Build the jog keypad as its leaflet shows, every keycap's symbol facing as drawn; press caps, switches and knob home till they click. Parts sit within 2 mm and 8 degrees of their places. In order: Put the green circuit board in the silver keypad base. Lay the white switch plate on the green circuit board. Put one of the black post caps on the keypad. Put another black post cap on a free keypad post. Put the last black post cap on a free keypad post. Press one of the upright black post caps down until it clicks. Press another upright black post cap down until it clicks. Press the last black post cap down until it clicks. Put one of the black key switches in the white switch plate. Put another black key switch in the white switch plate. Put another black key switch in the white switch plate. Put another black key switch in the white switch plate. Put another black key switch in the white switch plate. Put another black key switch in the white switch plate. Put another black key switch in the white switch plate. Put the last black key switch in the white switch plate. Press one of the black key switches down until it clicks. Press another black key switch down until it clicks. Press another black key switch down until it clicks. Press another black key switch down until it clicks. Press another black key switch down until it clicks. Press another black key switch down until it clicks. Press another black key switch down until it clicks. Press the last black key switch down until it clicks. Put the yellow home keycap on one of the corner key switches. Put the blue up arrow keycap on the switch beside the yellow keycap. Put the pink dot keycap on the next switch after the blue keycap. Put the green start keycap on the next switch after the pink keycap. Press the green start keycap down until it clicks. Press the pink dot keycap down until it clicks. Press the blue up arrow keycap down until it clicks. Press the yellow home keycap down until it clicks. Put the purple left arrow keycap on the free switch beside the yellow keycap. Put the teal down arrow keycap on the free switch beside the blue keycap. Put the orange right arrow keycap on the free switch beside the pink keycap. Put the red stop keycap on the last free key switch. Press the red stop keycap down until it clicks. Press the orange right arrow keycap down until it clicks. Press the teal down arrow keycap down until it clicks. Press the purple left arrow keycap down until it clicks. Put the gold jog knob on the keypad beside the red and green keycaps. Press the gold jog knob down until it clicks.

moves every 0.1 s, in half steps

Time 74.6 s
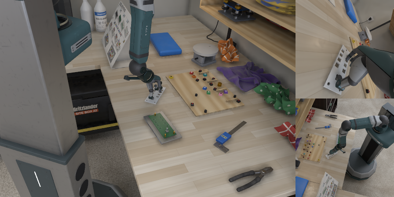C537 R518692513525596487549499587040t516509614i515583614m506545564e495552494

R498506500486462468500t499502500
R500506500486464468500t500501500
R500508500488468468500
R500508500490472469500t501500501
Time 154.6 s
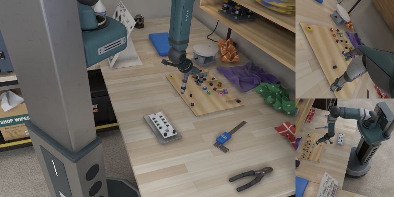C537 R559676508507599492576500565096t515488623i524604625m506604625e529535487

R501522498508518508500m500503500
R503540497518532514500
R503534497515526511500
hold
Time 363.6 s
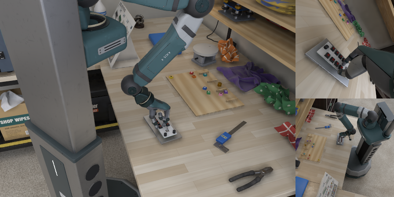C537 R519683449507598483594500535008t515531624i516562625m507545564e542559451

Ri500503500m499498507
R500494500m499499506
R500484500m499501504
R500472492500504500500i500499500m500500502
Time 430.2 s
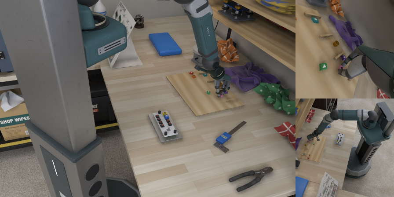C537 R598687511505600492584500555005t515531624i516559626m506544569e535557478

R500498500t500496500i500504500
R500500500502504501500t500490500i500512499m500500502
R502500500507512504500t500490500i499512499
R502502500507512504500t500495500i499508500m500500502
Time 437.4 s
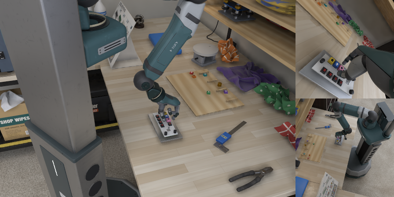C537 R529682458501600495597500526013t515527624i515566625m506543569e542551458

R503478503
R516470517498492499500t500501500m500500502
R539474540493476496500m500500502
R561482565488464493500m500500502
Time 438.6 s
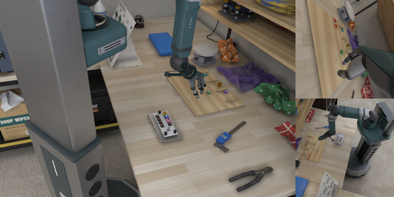C537 R569677498530593480561498580011t515528624i515566625m506543574e534539480

R580504590486470485500
R571510581488472486500
R558520568491478488500
R536522545494486491500
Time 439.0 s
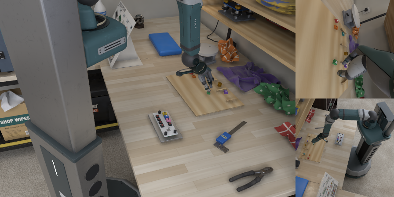C537 R582679512541589479546500589011t515528624i515566625m506543574e532545485

R515512521
R501502506500498498500
R498500500
hold
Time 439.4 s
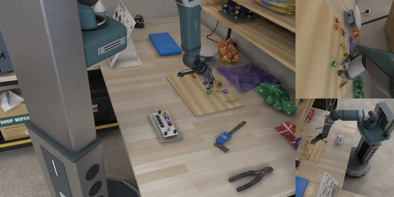C537 R585681515543588479544500590011t515528624i515566625m506543574e531548486

R497508505t500495500i500505500
R489522513500496500500
R487530515
R494530508
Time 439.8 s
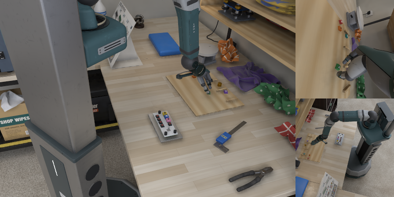C537 R583685517544588479542500591018t515523624i516570625m506543574e530552487

R499522502
hold
hold
hold
hold
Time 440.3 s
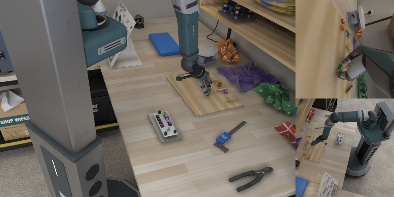C537 R583687517544588480542500591019t515523624i516571625m506543574e530554487

Rt500505500i500496500
hold
Ri500496500
Rt500504500i500496500
Rt500503500i500496500
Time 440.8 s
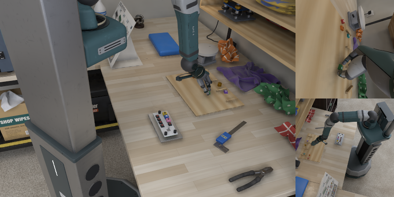C537 R583687517544588480542500591011t515528624i516567625m506543574e530554487

Rt500503500i500496500
Rt500503500i500495500
Rt500504500i500495500
Ri500495500
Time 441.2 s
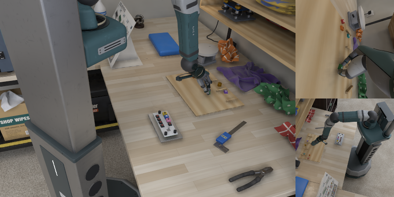C537 R583687517544588480542500591006t515531624i516562626m506543574e530554487

Rt500501500i500499500
Rt500503499i500496499m500500499
Rm500500497
Rt500505499i501495499
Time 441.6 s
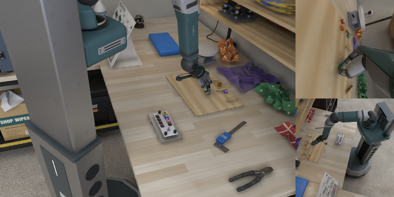C537 R583687517544588480542500591004t515533624i515560626m506543573e530554487

R502500500504508507500t500504499m500500497
R504498499508518517500m500500497
R506498499513526521500
R506498499516532523500
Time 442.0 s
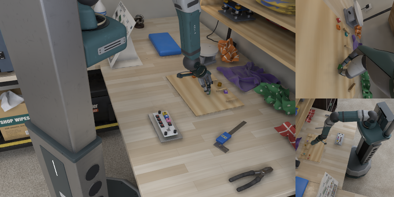C537 R583687517533592480551500586004t515533624i516560626m506544569e530553486

R506500499518536524500
R507500496521540526500
R507500496523544525500
R505500495527548524500
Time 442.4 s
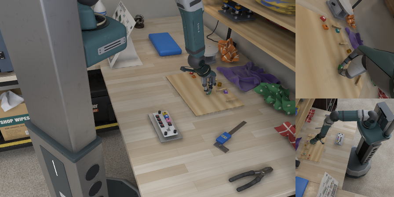C537 R584687517512599488573499568004t515533624i516560626m506544569e532552485

R505500495528550522500
R504502493531552519500
R502502491533552517500
R500502492534550514500
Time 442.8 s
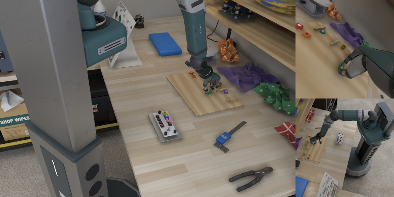C537 R584687516497600509593500537004t515533624i516560626m506544569e533553482

R500504492535548510500
R500504492535544508500
R498504490534540504500
R498504490533536502500
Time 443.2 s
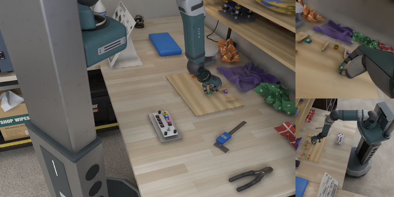C537 R584687516498594534600500506004t515533624i516560626m506544569e533555481

R496504493533532500500
R497506495531528499500
R497506497526522498500
R497506497524518496500t502504499m500500499
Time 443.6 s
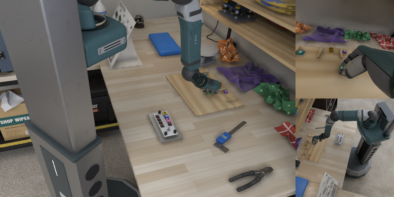C537 R583687515507585553599500486004t515533624i516559626m506544569e533559480

R497504497514510497500
hold
hold
R500500502500500500500t500503499i500497499
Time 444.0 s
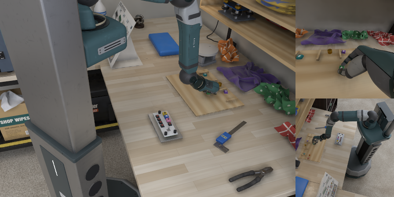C537 R583688515511581558598500481004t516533624i516559626m506544568e533560480

R500498502t500501500i500499500
Rt500499500i500501500
R500498500498498499500t500497500i500504500
R502494501488492501500t500495500i500505500
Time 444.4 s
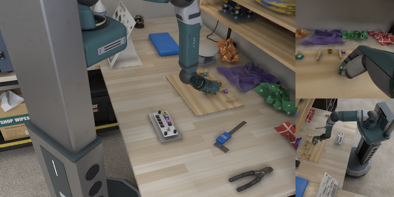C537 R583687515511581557598500482006t516531624i516561626m506544568e533560480

R503488503478482503500t499490500i499511500m500500502
R504482507468474504500t499493500i499509500
R504484507464468503500i499506500m500501503
R504488507461460499500m500500502
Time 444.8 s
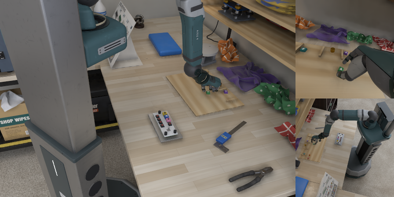C537 R583685516501591541600500498019t515523624i515571626m506544570e534554481

R502492510460454495500m500500502
R500496510459448492500i500499499m500500502
R500496510458444488500m500500502
R498498509457438484500m500500502
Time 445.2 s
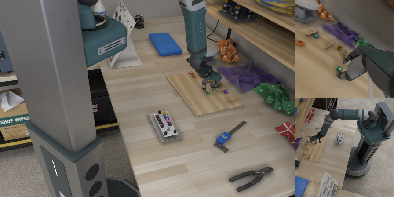C537 R584684516497599512594499534019t515523624i515570625m506544572e533550482

R498498509458436479500m500500502
R494500510463436474500
R492502508466438471500
R491502504470444468500
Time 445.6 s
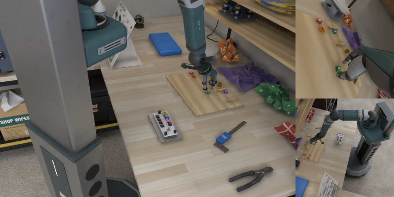C537 R583684517515598486570499572019t515523624i515570625m506544574e532550485

R492504502473450467500
R492508502477456466500
R490512502482462467500
R492516500486470468500
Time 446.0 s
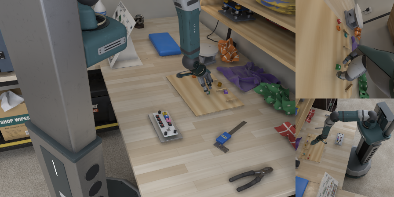C537 R583685517542588480543500590019t515523624i515570625m506544574e530552487

R494516499489476472500
R496512499494486483500
hold
hold
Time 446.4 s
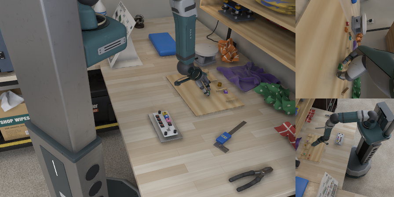C537 R583687517556581481533500595019t515523624i515570625m506544574e529557487

R500500500500500500500
Rt500505500i500497500
R499500502
Rt500505500i500497500
Rt500504500i500497500
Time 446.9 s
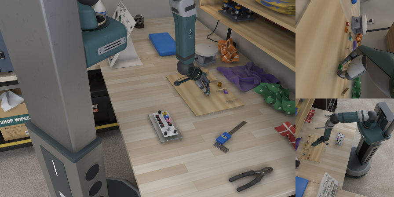C537 R582687517556581481532500595013t515527624i516568625m506544574e529557488

Rt500504500i500497500
Rt500504500i500497500
Rt500504500i500497500
Rt500504500i500497500
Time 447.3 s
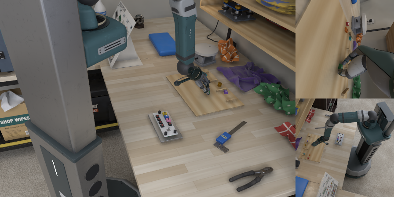C537 R582687517556581481532500595007t516532624i516565625m506544574e529557488

R500500500500500502500t500504500i500497500
R500498500502506508500t500504500i500496500
R502498501506514517500t500501500i499500500
R506498501510522522500t500503499i500497499m500500498
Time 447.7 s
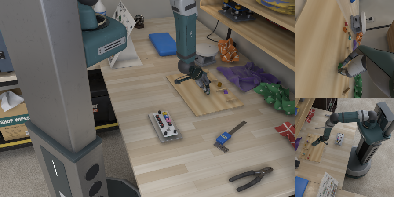C537 R582687517550584480537500593004t516534625i515563626m506544574e530556487

R506498499513526526500m500500497
R506498499515530527500t500505499i501495499
R506496499515534529500m500500497
R508496498517538529500m500500497
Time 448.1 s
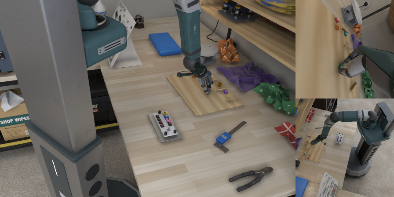C537 R583687517529594481555500583003t515535625i516562625m506544571e531553486

R507498496519540526500m500500497
R505500497522540521500
R505500497521540519500
R503500497521538518500
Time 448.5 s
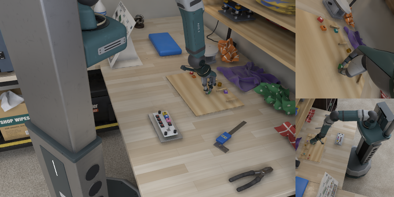C537 R583687517511599489574500567003t515535625i516562625m506544569e532552484

R503500497518532514500
R501500496510520508500
hold
hold
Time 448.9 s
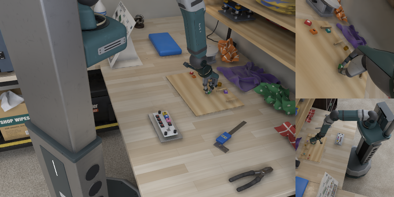C537 R583687517501600498585500552003t515535625i516562625m506544568e532552484

R500502500500500500500
Rt500503499i500497499
R500500500t500501500i500499500
R500498500t500499500i500501500
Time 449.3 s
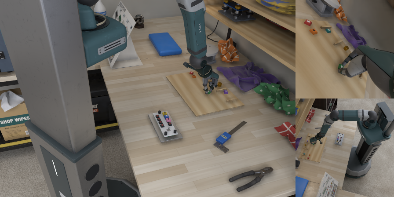C537 R583687517501600498585500552003t515535625i515562625m506544568e532552484

Rt500497500i500503500
R500498500500498498500t500495500i500505500
R500500502493488496500t500488500i500510500m500500502
R499500502488480493500t500490500i500506500
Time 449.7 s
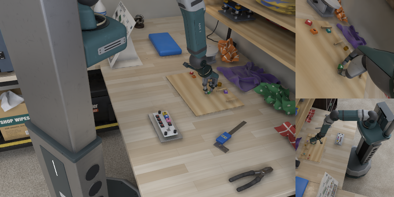C537 R583687517502600498585500553009t515531625i516566625m506544568e532552484

R499502502490484494500m500500502
Rt500498500m500500504
R500500500500498498500
hold
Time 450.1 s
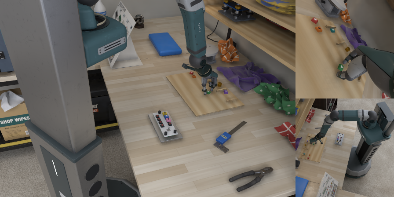C537 R583687517506600493579500561019t515523625i516571625m507544573e532552484

R500500500500500500500
Rt500507500i499495500m500500501
R500502500
R500504500t500507500i500495500
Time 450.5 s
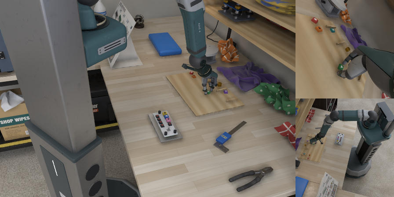C537 R583687517506600493579500561012t515528625i515567626m507544574e532552484

Rt500506500i500494500
Rt500506500i500494500
Rt500506499i500494500
Rt500507499i501494500
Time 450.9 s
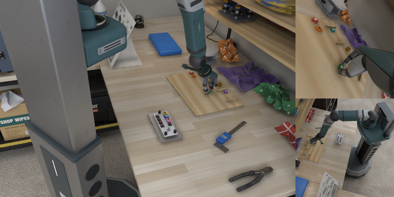C537 R583687517506600492579500561005t515533625i515562626m507544574e532553484

Rt500503499i500498499
Rt501506498i501495498m500500499
Rt501509497i501491497m500500497
Rt501511496i502489496
R500494500t501511497i502489497m500500497
